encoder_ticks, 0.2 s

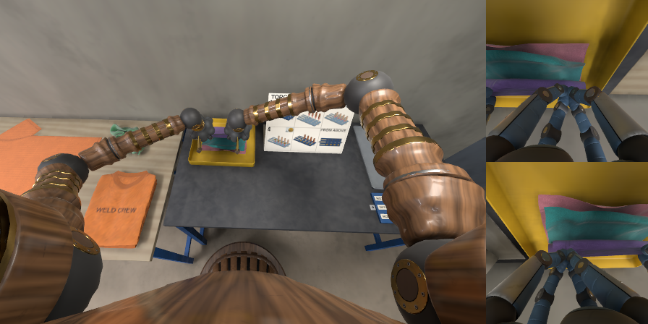R joints 14 83 -119 92 47 -60 54, 748 51 69, 48 3 -88, 61 71 36, 2, tips 0 -9 181, 9 0 183, -5 13 184, -12 2 180. L joints 55 60 -103 104 34 -70 14, 747 220 67, 48 -1 -88, -62 70 -34, 0, tips 0 11 180, 11 3 181, -1 -7 183, -13 -1 180. Torso joints 469. Base. Camera 106 4 848, 51 2 -86, 3 -100 0
2206,2991,694,3095,2586,1368,2658,2,0,-9,181,9,0,183,-5,13,184,-12,2,180,2670,2736,879,3231,2436,1256,2208,0,0,11,180,11,3,181,-1,-7,183,-13,-1,180,469,0,0,2048

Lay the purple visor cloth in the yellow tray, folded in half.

2205,2979,684,3112,2551,1346,2691,0,0,23,157,-43,0,144,0,-39,143,31,0,145,2692,2726,850,3252,2396,1264,2225,0,0,-20,157,-34,0,143,0,42,145,31,0,145,470,0,0,2048
